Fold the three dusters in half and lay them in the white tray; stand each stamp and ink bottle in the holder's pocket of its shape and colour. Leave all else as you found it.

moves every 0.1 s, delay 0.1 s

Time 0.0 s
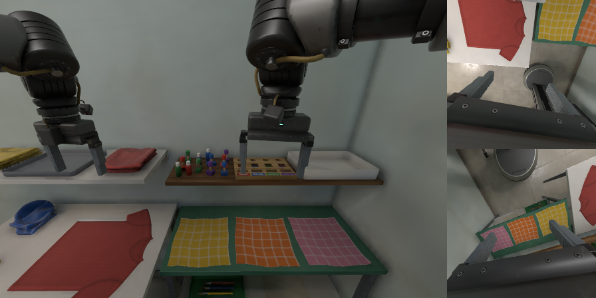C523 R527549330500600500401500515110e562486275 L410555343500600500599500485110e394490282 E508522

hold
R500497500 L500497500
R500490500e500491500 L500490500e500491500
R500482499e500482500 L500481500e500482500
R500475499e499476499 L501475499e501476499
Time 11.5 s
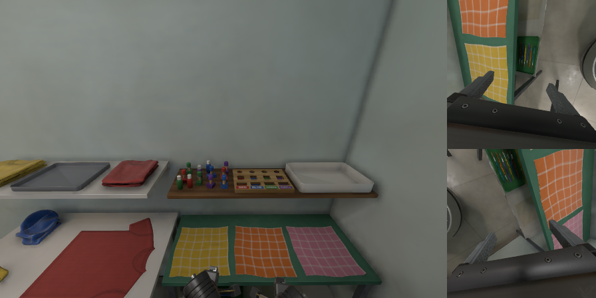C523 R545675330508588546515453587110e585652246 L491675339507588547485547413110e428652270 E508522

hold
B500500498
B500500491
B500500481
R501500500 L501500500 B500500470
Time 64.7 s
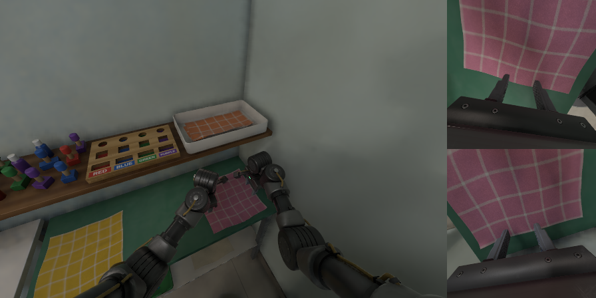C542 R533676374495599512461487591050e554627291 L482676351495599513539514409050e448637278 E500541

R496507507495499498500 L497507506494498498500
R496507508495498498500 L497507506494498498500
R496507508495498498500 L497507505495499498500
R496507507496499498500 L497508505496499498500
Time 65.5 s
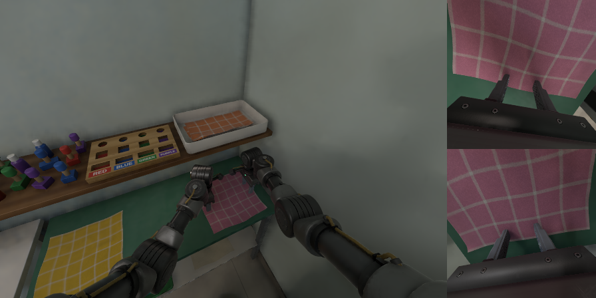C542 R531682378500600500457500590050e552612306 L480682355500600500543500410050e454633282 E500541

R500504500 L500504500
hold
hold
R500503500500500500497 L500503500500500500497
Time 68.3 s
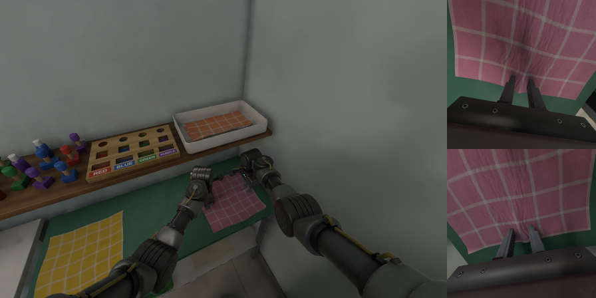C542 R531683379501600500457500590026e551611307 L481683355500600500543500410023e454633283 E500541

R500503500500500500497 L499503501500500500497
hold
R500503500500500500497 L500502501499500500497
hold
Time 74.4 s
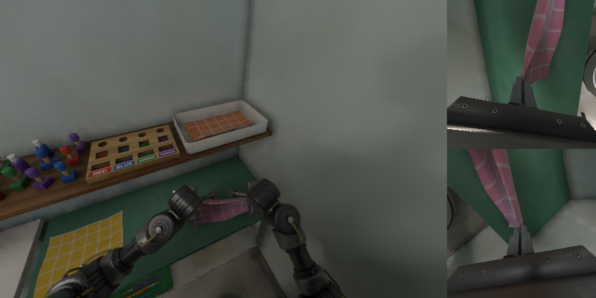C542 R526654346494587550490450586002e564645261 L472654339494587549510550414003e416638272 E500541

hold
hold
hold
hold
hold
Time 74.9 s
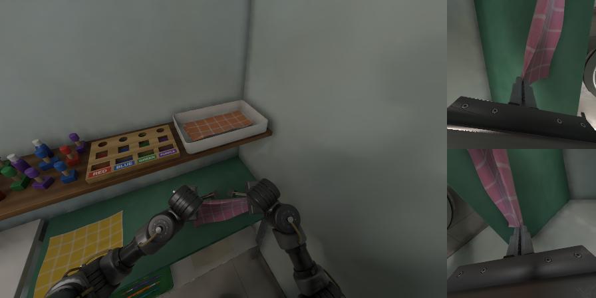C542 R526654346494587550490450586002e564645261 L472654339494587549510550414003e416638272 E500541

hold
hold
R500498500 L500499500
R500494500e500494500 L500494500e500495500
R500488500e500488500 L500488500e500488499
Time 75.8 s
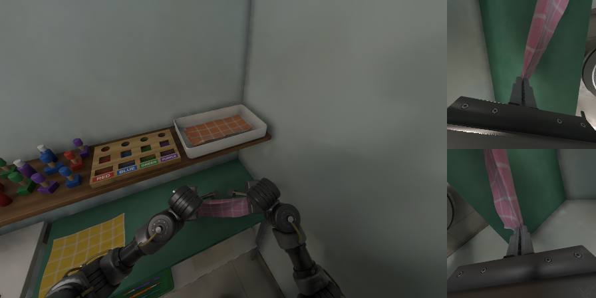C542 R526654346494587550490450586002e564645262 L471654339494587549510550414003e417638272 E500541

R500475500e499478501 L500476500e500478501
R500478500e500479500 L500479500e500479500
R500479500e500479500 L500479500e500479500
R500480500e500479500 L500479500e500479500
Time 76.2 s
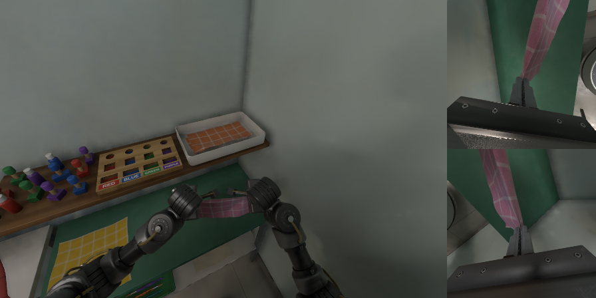C542 R526652346494587550490450586002e563644262 L471652340494587550510550414003e417638273 E500541

R500479500e500479500 L500478500e500478500
R500478500e500478500 L500478500e500478500
R500478500e500478500 L500478500e499478500
R500478500e501478500 L500479500e499478500
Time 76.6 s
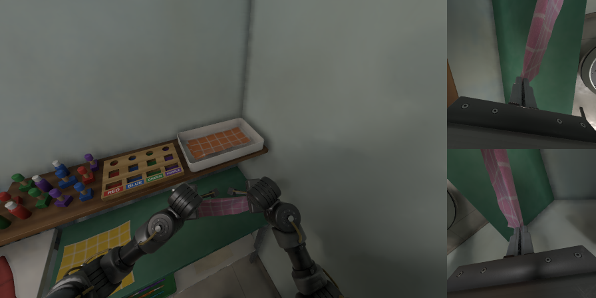C542 R526652346494587550490450586002e563644262 L471652340494587549510550414003e417638273 E500541

R500479500e501478500 L500479500e499478499
R500478500e501478500 L500478500e500478499
R500478500e500478500 L500478499e500478499
R500478499e500478500 L500478499e499478500
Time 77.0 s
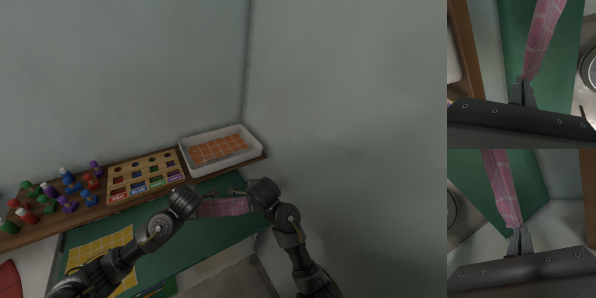C542 R526652346494587550490450586002e563644262 L471652340494587549510550414003e417638273 E500541

R500479499e501479500 L500479500e499478500
R500480500e502479499 L500480500e499479500
R500484500e503479499 L500484500e499480498
R500489500e503484499 L500489500e498484497
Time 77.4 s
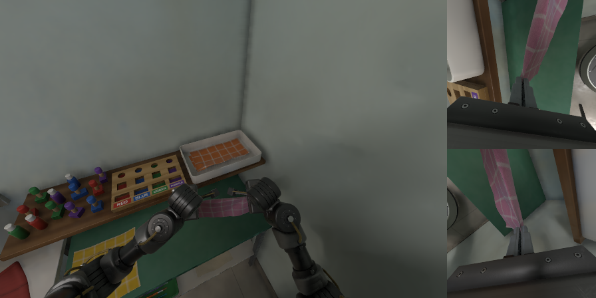C542 R526652346494587550490450586002e563645262 L472652340494587549510550414003e417638273 E500541

hold
hold
hold
hold
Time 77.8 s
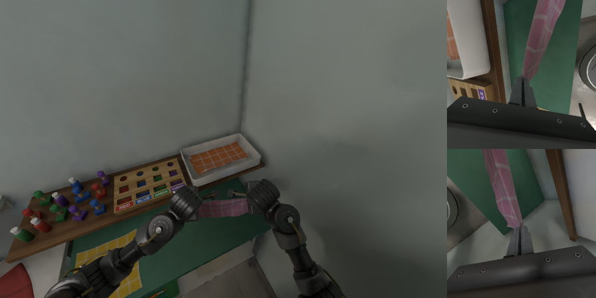C542 R526654346494587550490450586002e564645261 L471654340494587549510550414003e416638272 E500541

hold
hold
hold
hold
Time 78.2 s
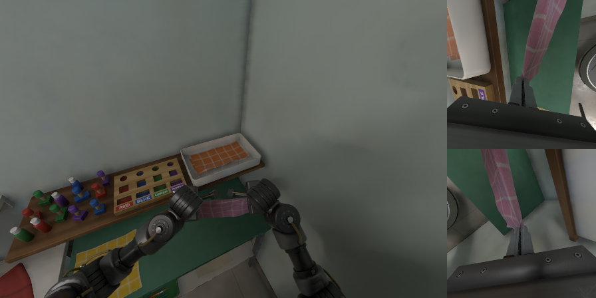C542 R526654346494587550490450586002e564645261 L471654340494587549510550414003e416638272 E500541

hold
B499500502
B495500513
B488500530
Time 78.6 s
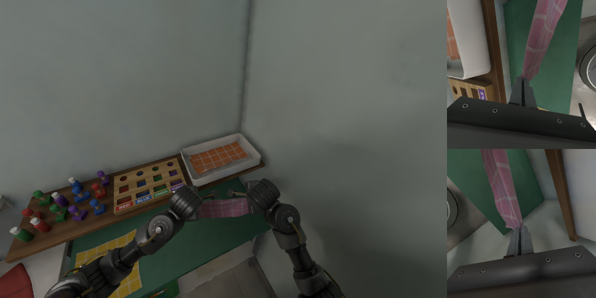C542 R526654346494587550490450586002e564645261 L471654339494587549510550414003e416638272 E500541

L498499498 B482499544
R497498497 B480499546
B485500536
B493500516
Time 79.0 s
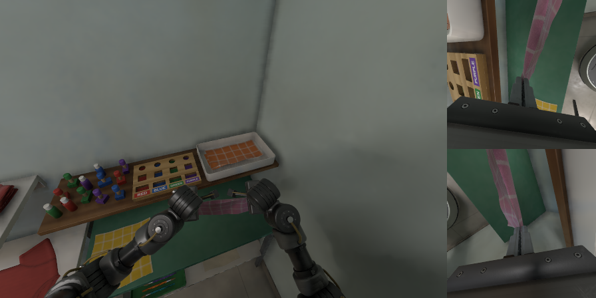C542 R526654346494587550490450586002e564645261 L471654340494587549510550414003e417638272 E500541

R504502503 L504501504
R505503505
hold
hold
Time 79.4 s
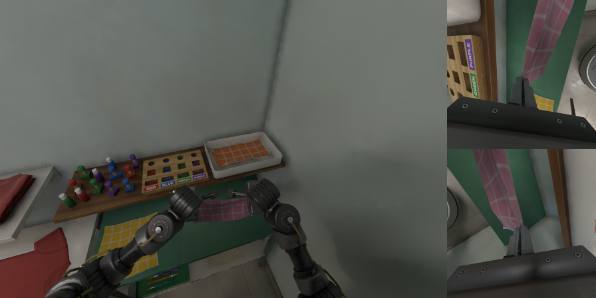C542 R526654345494587549490450586002e563645261 L471654339494587549510550414003e416638271 E500541

hold
hold
hold
hold
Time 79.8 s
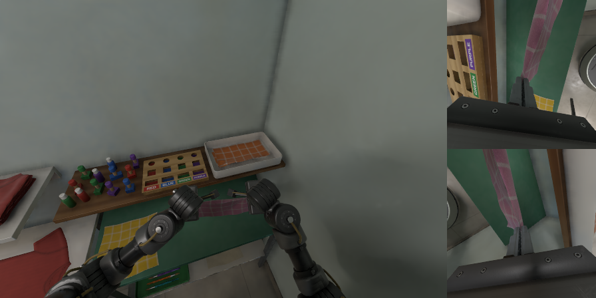C542 R526654346495587550490450586002e564645262 L472654340494587550510550414003e417638273 E500541

hold
hold
hold
hold
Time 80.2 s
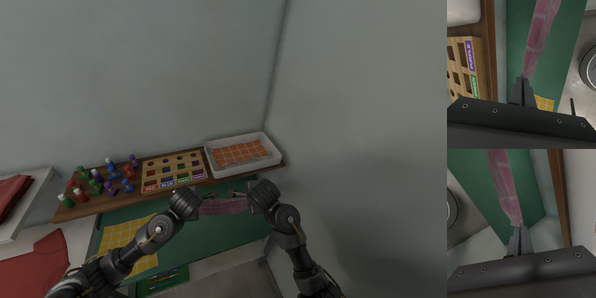C542 R526654346494587550490450586002e564645261 L471654340494587549510550414003e416638272 E500541

hold
hold
hold
hold
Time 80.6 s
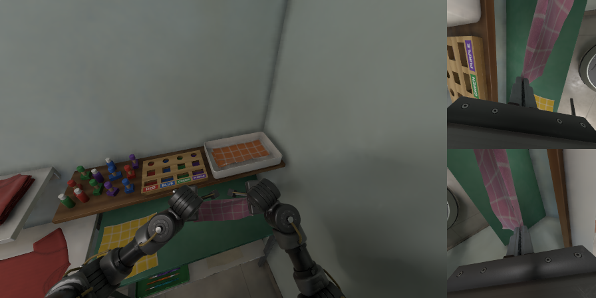C542 R526654346494587550490450586002e564645261 L471654340494587549510550414003e416638272 E500541

hold
hold
hold
hold
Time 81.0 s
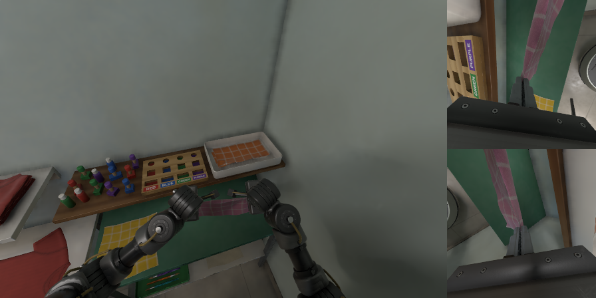C542 R526654346494587550490450586002e564645261 L471654340494587549510550414003e417638272 E500541

hold
hold
hold
hold
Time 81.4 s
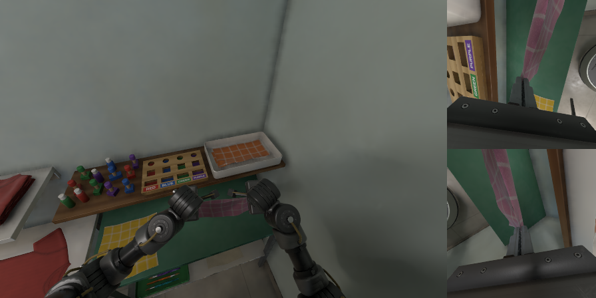C542 R526654346494587550490450586002e564645261 L471654340494587549510550414003e417638272 E500541

hold
hold
hold
hold
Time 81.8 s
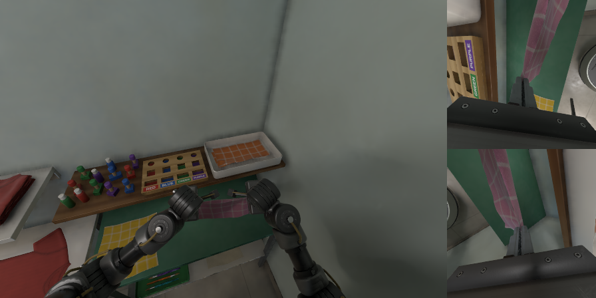C542 R526654346494587550490450586002e564645261 L471654340494587549510550414003e416638272 E500541

hold
hold
hold
hold
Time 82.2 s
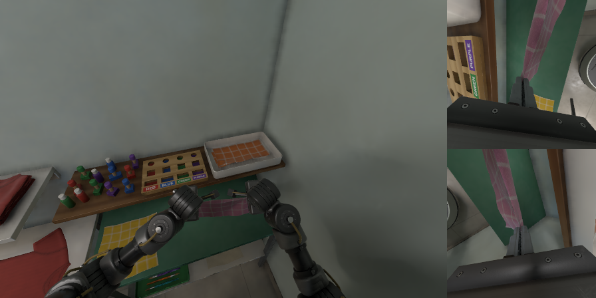C542 R526654346494587550490450586002e564645261 L471654340494587549510550414003e417638272 E500541

hold
hold
hold
hold
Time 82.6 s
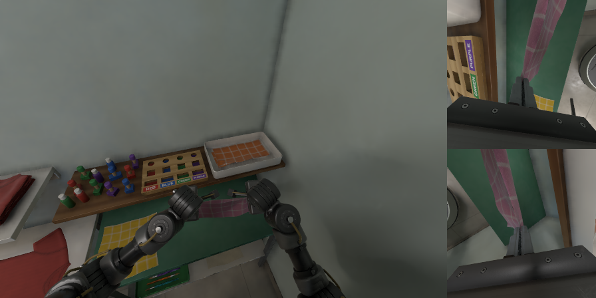C542 R526654346494587550490450586002e564645261 L471654340494587549510550414003e417638272 E500541

hold
hold
hold
hold
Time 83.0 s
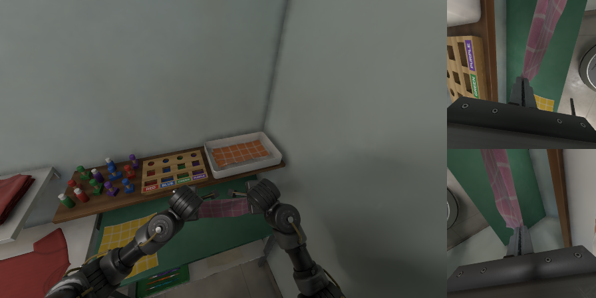C542 R526654346494587550490450586002e564645261 L471654340494587549510550414003e417638272 E500541

hold
hold
hold
hold
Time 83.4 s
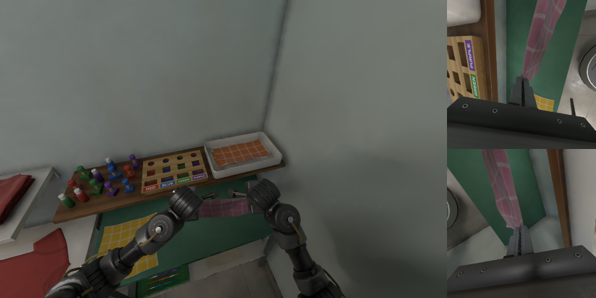C542 R526654346494587550490450586002e564645261 L471654340494587549510550414003e417638272 E500541

hold
R497496503501500500500 L497496502501500500500
R493492506502500500500 L493492505502500500500
R488486509503500500500 L488487508503500500500
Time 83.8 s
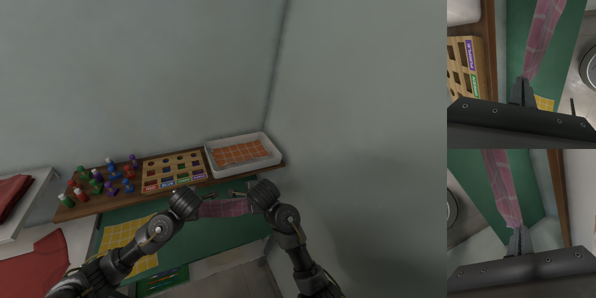C542 R526653346494586550490450586002e564645262 L471653340494587550510550414003e416638272 E500541

R485483511504500501500 L485483510504500501500
R484480512505500501500 L484480511505500501500
R485479510506500501500 L485479510506500501500
R487479508506499500500 L487479508506500501500
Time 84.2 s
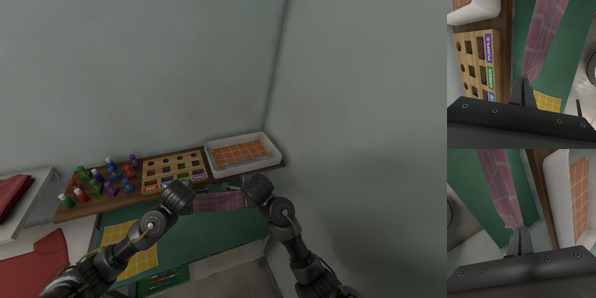C542 R520647350494584555491445583002e564642269 L466647344494584554509555417003e413637274 E500541

R488478506506499501500 L488478507507500500500
R488476504507500501500 L489477506507500500500
R489476501507501501500 L489477504507500501500
R490474500508501501500 L490475503508500501500
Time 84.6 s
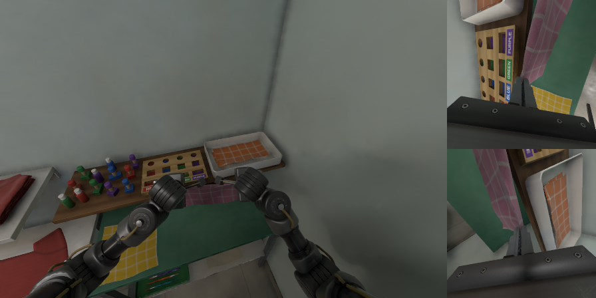C542 R515638353493578562491438578002e565639276 L460638347493578562509562422003e408634276 E500541

R491473500509501501500 L491473502509501501500
R492472499509501501500 L492472502510502501500
R493473499509501501500 L493473502509502501500
R494474500508501501500e503488517 L494474503508501501500
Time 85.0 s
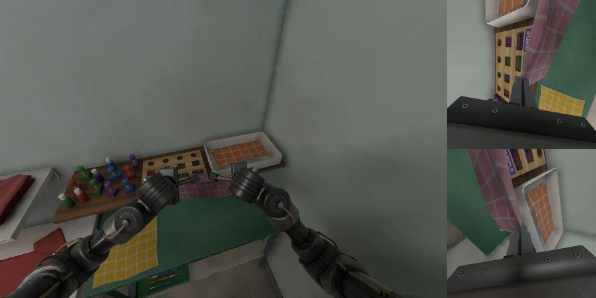C542 R511627353493570571493428570002e569634284 L456627348493570571507572431003e401629279 E500541

R496477502507502501500e500489515 L496476504507501500500
R500479504505501501500e499491511 L499478507506501500500
R504480507504501500500e501492509 L503480509504501501500
R509481510504501500500e502494507 L508481513504501501500
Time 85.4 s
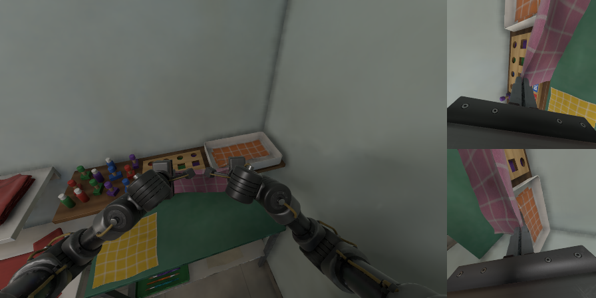C542 R510617354494562578495422562002e570629290 L455617350494562578505579438003e398626282 E500541

R512481514504501500500 L512482516504501500500
R515482517504500500500 L515483518503501500500
R516484519503501500500 L516484520503500500500
R517486520503501500500 L516485521503500500500
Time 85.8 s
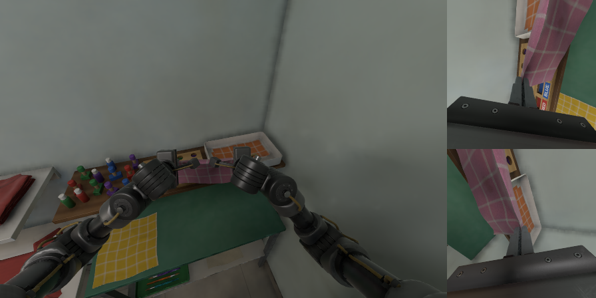C542 R514609359495558581496419558002e571627293 L459609356495558581504581442003e403623289 E500541

R517487521 L517487521
R516489521502500500500 L516489520501501500500
R514492520 L514491519
R513493520 L513493518501500500500
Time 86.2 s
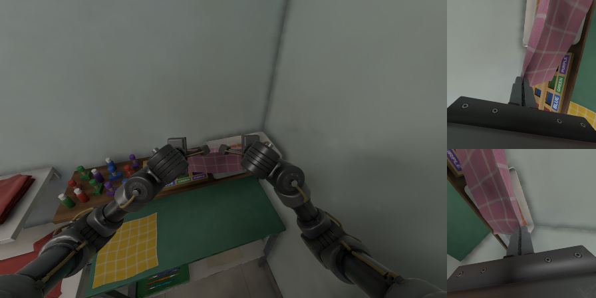C542 R521604368495556583497417556002e572626294 L466604365495556583504583444003e410620296 E500541

R511495520500499500500 L512495517501499500500
R510496521500498500500 L510496517
R509497522500498500500 L509497518500498500500
R509497523501498500500 L509497518500497500500
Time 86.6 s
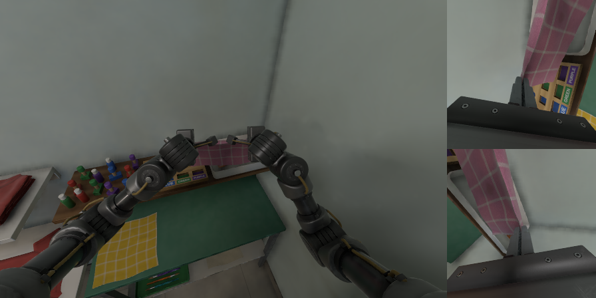C542 R525602376494556583496417555002e570625295 L471602372494555583504583445003e415616301 E500541

R509496524501497500500 L510497518500497500500
R509497524500496500500 L510497517500497500500
R508497524500496500500 L509497517500496500500
R507498524500496500500 L508498517500496500500
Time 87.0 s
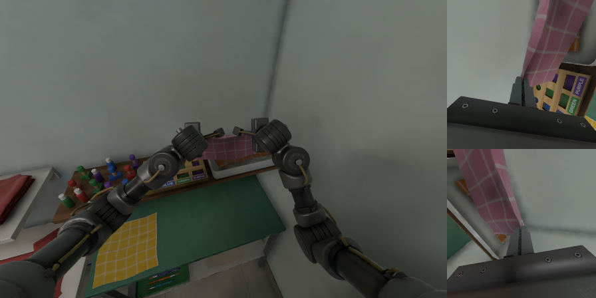C542 R529601387490556583493417555002e565624296 L475601380490555583506583445003e420611306 E500541

R507498524500496500500 L509498517500496499500
R509499524500497500500 L509499518500497500500
R509499523500497500500 L510500518500497500500
R510500523500497500500 L510500517500497500500
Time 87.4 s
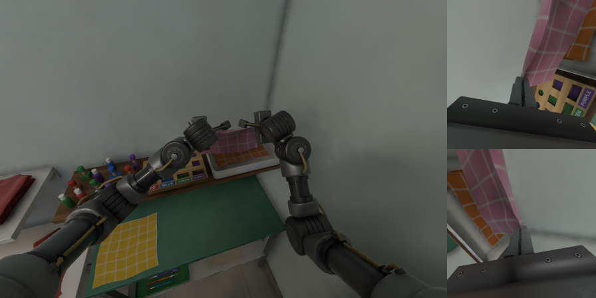C542 R532600397486556582490417555002e560621299 L478600387486556582510583445003e425606311 E500541

R509500524500497500500 L511500517500497500500
R509501524500497500500 L511501517499497500500
R509502524500497500500e506486513 L511502518499496499500
R509503523500497500500 L511503518500497499500
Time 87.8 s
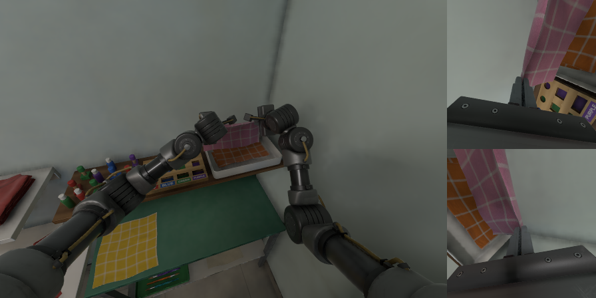C542 R536600407482556581488417555002e558616304 L483600395482556581512583445003e431601314 E500541

R510503523500497500500 L510503518500497500500
R508504522499497500500 L509504517500497500500
R507504522499497499500 L508505516499497500500
R506506521499498499500 L507507516499498499500
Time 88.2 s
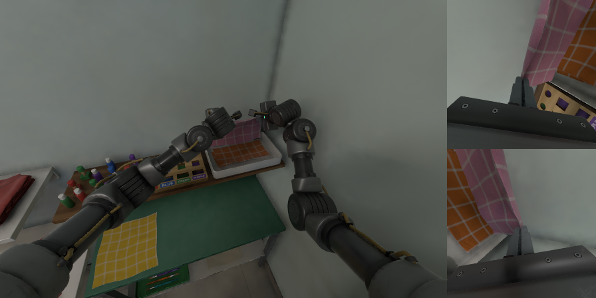C542 R539602417478557579485418555002e561610309 L487602402478557579515582445003e438596317 E500541

R505509521498498499500 L506509517498498499500
R503514519496498499500 L504513516496499499500
R502517517494499499500 L503517515494499498500
R500518513494499498500 L501518511494499498500
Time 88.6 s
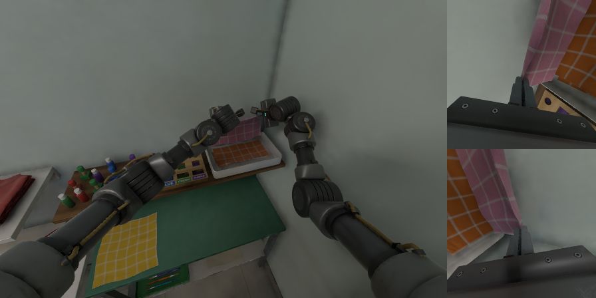C542 R542606426477560577482420557002e564602314 L489606410476560577518580443003e445593318 E500541

R498515509495500498500 L498515508495500498500
R498511505497500499500 L498512505496500499500
R498507502498500499500 L498508503498500499500
R500504500
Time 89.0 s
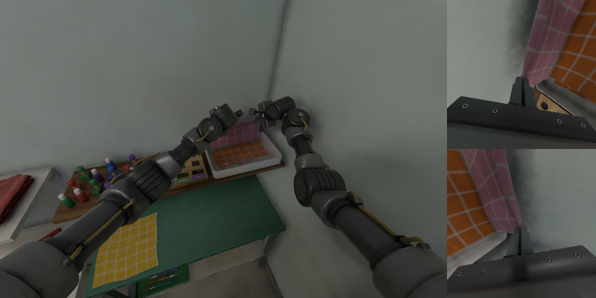C542 R541612430477566572480425563002e564595317 L489613413477566572520575437003e450592317 E500541

L500501500
hold
R500500500 L500500499
hold
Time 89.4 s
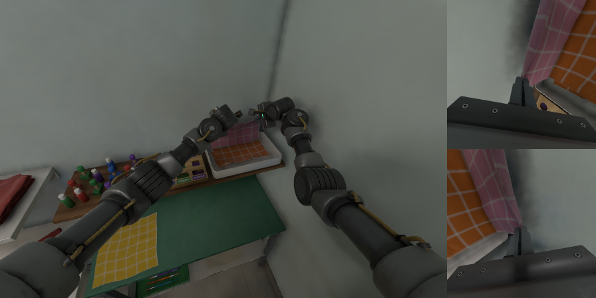C542 R541613430478567571480425563002e564595318 L489614414477566571520575437003e451592318 E500541

L499500500499500500500
L500500500
hold
hold
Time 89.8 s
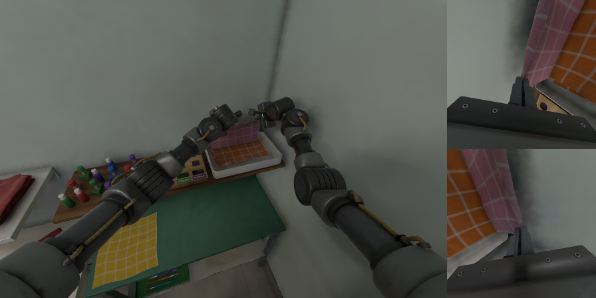C542 R541613430478567571480425563002e564595318 L489614414478567571520574436003e451592318 E500541

hold
hold
hold
hold
hold
